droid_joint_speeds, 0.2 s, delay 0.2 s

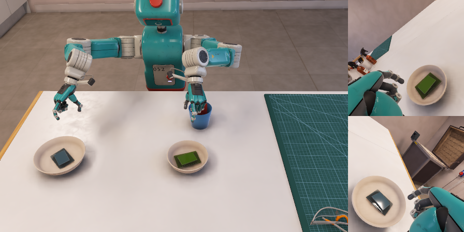R joints 128 44 -98 71 67 -77 75, 515 -249 917, 28 11 -95, 72 -68 13, 40, tips 10 -3 76, 10 65 77, 4 29 49, -7 27 43, -14 25 39. L joints 121 30 -83 72 70 -77 65, 514 106 920, 17 -23 -96, -95 -30 -10, 40, tips 10 3 76, 10 -65 77, 4 -29 48, -6 -26 43, -14 -26 39. Torso joints 153. Camera 1207 111 1501, -76 -5 -65, -4 100 -3

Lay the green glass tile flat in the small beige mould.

[0.00, 0.00, 0.00, 0.00, 0.00, 0.00, 0.00, 0.37, 0.000, 0.000, 0.000, 0.000, 0.000, 0.000, 0.000, 0.000, 0.000, 0.000, 0.000, 0.000, 0.000, 0.000, 0.000, 0.00, 0.02, 0.00, 0.07, -0.01, -0.02, 0.05, 0.37, 0.000, 0.000, 0.000, 0.000, 0.000, 0.000, 0.000, 0.000, 0.000, 0.000, 0.000, 0.000, 0.000, 0.000, 0.000, 0.000]
